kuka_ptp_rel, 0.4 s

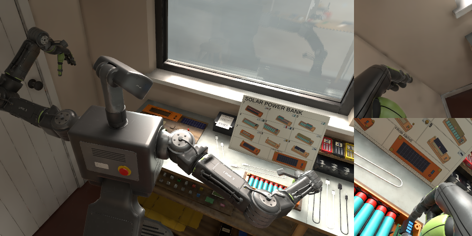R joints 107 121 -117 80 107 -43 -39, 225 -702 58, 4 -1 -100, 98 -21 4, 8, tips 15 30 124, 16 63 125, 7 45 63, -10 42 56, -22 42 51. L joints 110 84 -68 102 89 -96 18, 400 445 395, 0 0 -100, -100 0 0, 96, tips 15 12 123, 21 -106 124, 4 -106 125, -13 -107 122, -28 -104 102. Torso joints 392. Base. Camera -596 -346 1006, 77 17 -62, 24 -97 3

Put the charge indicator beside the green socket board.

R: PTP_REL {A1 2.46, A2 -0.38, A3 -2.52, A4 -3.82, A5 2.21, A6 -0.32, A7 -4.18}
R: GRIP(0.0)
